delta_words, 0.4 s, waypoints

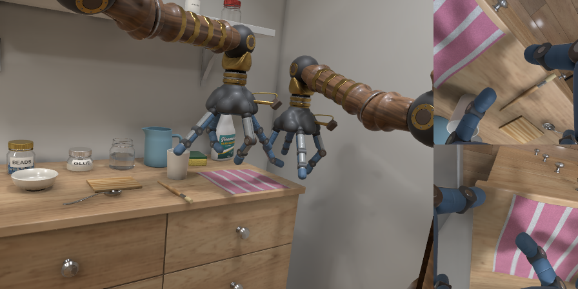R 243 236 1001, 0 100 0, -100 0 3, 59, tips 0 -47 177, 146 0 157, 0 32 164, -146 0 157. L 44 190 880, -1 100 0, 59 0 -80, 56, tips 0 44 176, 146 0 157, 0 -31 164, -146 0 157. Camera 295, 2 18 98, 100 -9 0

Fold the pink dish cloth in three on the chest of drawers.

R left 9 down 26 near 8 cw 6 close 22t500518487i500500500m500494498r500500500 L right 25 down 47 away 15 cw 18 close 20t500485490i499500501m500508496r501500501
